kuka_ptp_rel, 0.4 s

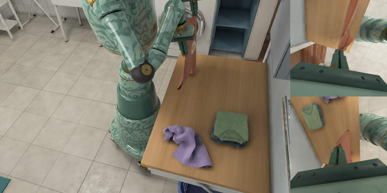R joints 35 30 -57 135 152 154 98, 315 -121 1108, 24 0 -97, -97 -1 -24, 4. L joints 63 35 -70 135 116 -137 52, 319 120 1169, 19 0 -98, -98 0 -19, 3. Torso joints 534. Base. Camera 438 -1022 1790, -24 64 -73, 96 28 -6

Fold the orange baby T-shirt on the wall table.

R: PTP_REL {A1 -4.95, A2 -2.18, A3 4.08, A4 -5.29, A5 -0.43, A6 -8.24, A7 -1.53}
R: GRIP(6.5)
L: PTP_REL {A1 -7.07, A2 -1.26, A3 4.00, A4 -4.16, A5 -8.10, A6 -0.84, A7 -6.85}
L: GRIP(0.2)
